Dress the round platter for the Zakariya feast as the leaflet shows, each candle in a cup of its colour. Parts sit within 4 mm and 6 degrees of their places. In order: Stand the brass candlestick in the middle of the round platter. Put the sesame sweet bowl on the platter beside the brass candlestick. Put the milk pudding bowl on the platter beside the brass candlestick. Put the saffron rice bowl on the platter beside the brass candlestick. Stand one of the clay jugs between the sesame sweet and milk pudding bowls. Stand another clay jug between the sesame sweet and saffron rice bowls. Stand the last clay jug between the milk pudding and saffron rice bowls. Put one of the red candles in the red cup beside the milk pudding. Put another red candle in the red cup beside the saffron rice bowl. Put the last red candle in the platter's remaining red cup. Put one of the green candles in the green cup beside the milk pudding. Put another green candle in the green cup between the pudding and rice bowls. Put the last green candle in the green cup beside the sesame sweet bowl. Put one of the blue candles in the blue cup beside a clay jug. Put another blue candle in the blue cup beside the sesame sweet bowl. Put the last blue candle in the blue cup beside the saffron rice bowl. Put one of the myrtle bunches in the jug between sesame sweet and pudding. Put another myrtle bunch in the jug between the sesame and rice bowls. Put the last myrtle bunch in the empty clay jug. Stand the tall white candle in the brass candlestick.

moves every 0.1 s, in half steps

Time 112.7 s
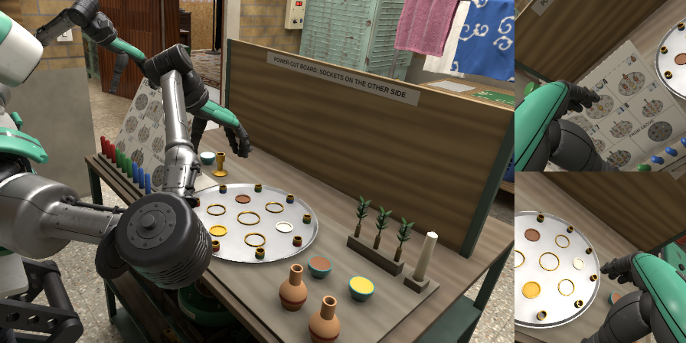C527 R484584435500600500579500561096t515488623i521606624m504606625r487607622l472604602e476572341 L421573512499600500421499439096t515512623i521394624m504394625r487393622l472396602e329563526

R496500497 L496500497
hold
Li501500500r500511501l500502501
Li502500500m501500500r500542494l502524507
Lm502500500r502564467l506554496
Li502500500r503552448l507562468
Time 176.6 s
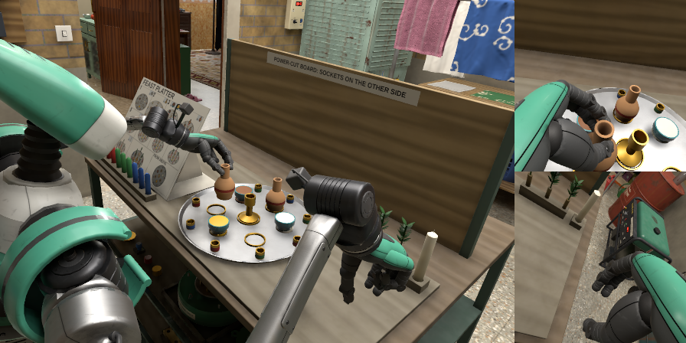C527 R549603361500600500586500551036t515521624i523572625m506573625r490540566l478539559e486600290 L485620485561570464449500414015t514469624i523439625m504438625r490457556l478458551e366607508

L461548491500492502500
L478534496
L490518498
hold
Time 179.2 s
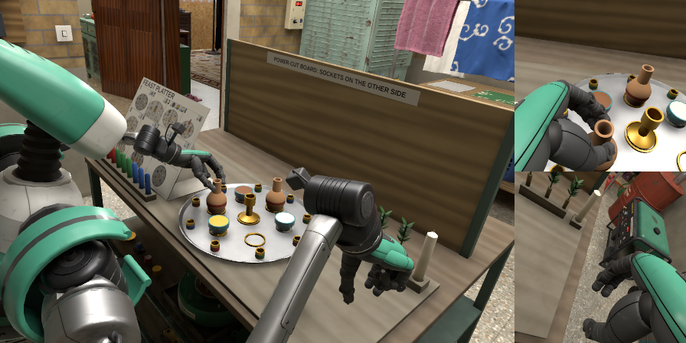C527 R549603361500600500586500551036t515521624i523572625m506573625r490540566l478539559e486600290 L481630484561572467452501412023t514473624i523435625m504434625r490457556l478458551e361610507

Lm501494500r500501504l501502505
Lt501503500m502497500r500501507l500501503
Ll501502505
Lr500501505
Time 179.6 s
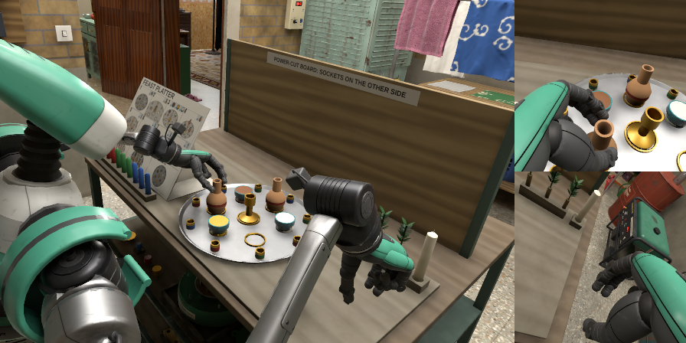C527 R549603361500600500586500551036t515521624i523572625m506573625r490540566l478539559e486600290 L481630484561572467452501412036t515479624i523428625m506428625r490459563l478460556e361610507

Lr500500502l501501503
Lr500500502l500500502
hold
hold
R494504513500498500500 L500484500
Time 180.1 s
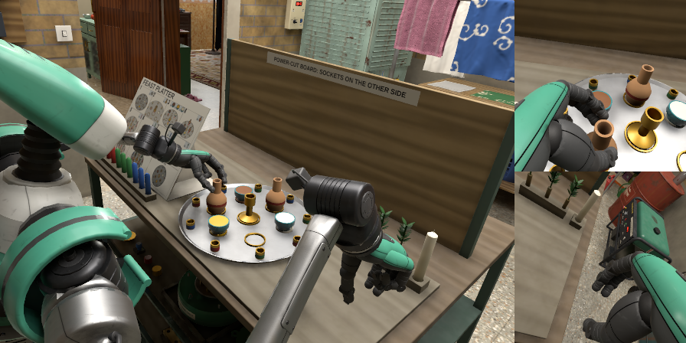C527 R549603361500600500586500551036t515521624i523572625m506573625r490540566l478539559e486600290 L481630484561572467452501412036t515478624i523428625m506428625r490460566l478461560e361610507

R485512528500496500500 L498468500
R476520547500494500500 L496458501502502502500
R467526563500492500500 L491458503503502505500t500498500i500503500m500503500
R463532577500486500500 L473468506505502507500t500496500i500502500m500502500
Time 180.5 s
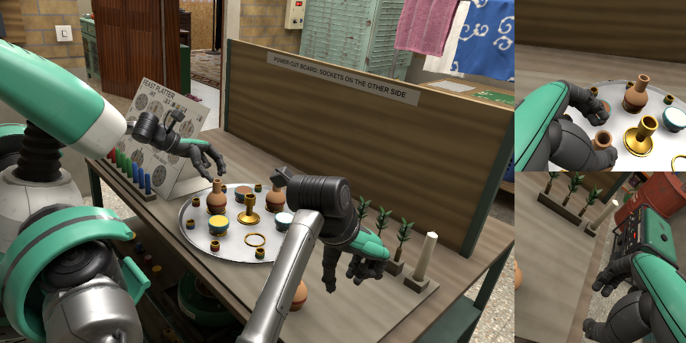C527 R543608373500600500583500556036t515521624i523572625m506573625r490540566l478539559e488599291 L480621484559574468451502413033t515478624i523429625m506429625r490460566l478461560e361607507

R460536582500482500500 L449478512507502509500t501485497i499507499m500507498r500500498l501500498
R455536586500482500500 L426480518506504511500t500498500i500502500m500502500r500501500l501500500
R455534584500484500500 L409478521508506513500t501491498i500506499m500506498r500500499l500500499
R461534577500486500500 L404478526511506516500t499505502i501499501m500499501r500500501l500500501
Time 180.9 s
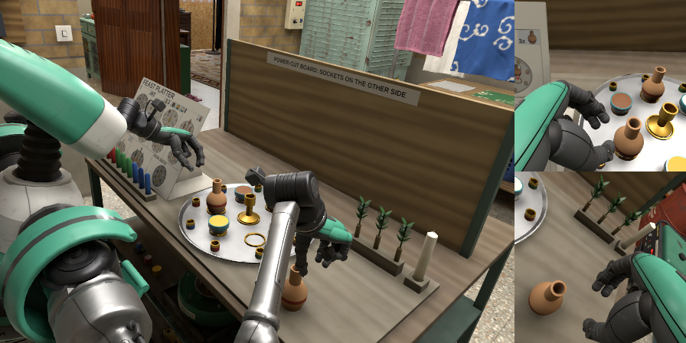C527 R534616391500600499575500566036t515521624i523572625m506573625r490540566l478539559e495597297 L463617489552581471448502415020t516469623i523435625m506434624r490460566l479461559e347602504

R467532565500490500500 L405478533513506518500
R478528545502494500500 L409478544514508523500
R487522526502496500500 L414478552514508525500i500499500
R494512511 L419478559516508525500t500501500
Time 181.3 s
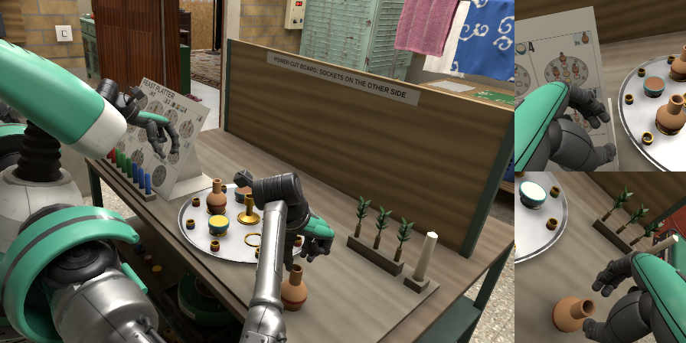C527 R530621400500600500572500569036t515521624i523572625m506573625r490540566l478539559e500597301 L443613499537590478443503418026t515474625i524432626m506432625r490460566l479461560e331596494

L424476566516508525500
R500500500 L429478571516508525500
L433480574516508525500e488500490
L434480576514508523500e495504495
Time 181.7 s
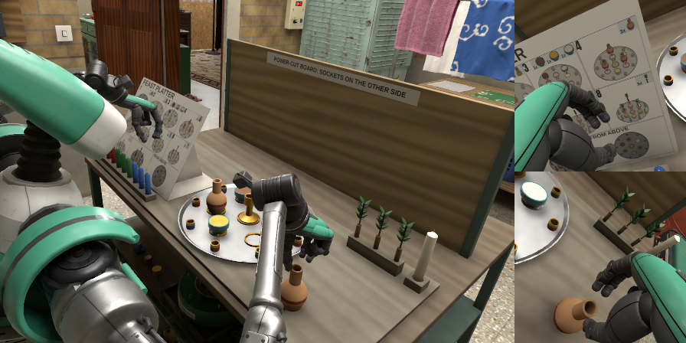C527 R530622400500600500572500569036t515521624i523572625m506573625r490540566l478539559e500597302 L429609513521597486439502421027t515474625i524432626m506432625r490460566l479461560e325594489

L436478578515506521500
L436480578513506520500
L438480579511506518500
L443482574510504514500
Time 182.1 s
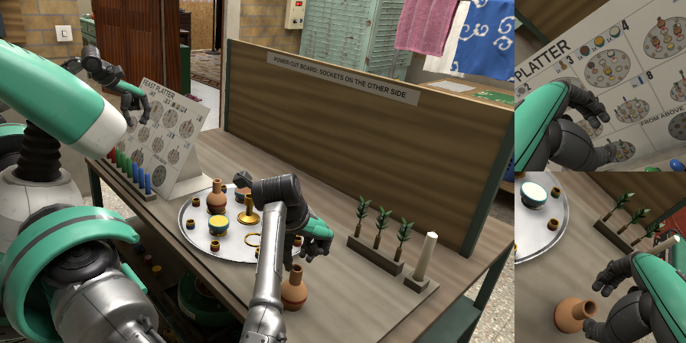C527 R530622400500600500572500569036t515521624i523572625m506573625r490540566l478539559e500597301 L413604532505600495434500425027t515474625i524432626m506432625r490460566l479461560e324595489

L449486564508504512500
L460494546507502509500
L475500528
L487500514504500503500
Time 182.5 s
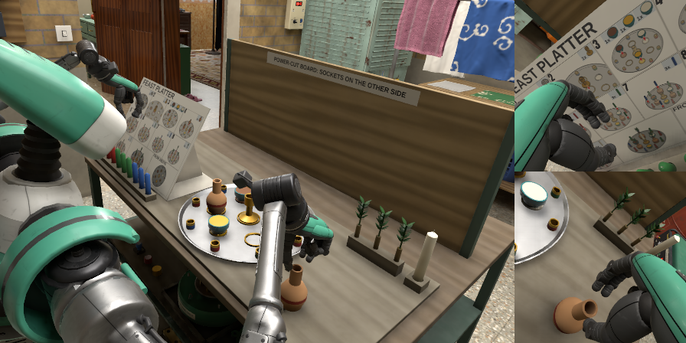C527 R530622400500600500572500569036t515521624i523572625m506573625r490540566l478539559e500597301 L406603541500600499433499426027t515474625i524432626m506432625r490460566l479461560e324594488

hold
hold
hold
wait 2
R502498500
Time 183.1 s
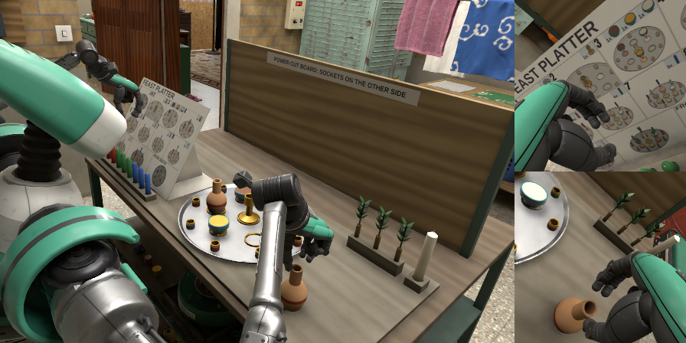C527 R530621400500600500572500569036t515521624i523572625m506573625r490540566l478539559e500597301 L406603542499600500433499426027t515474625i524432626m506432625r490460566l479461560e324594488

hold
hold
L500500500
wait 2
R498508500
R498518500t500502500i500498500m500497500
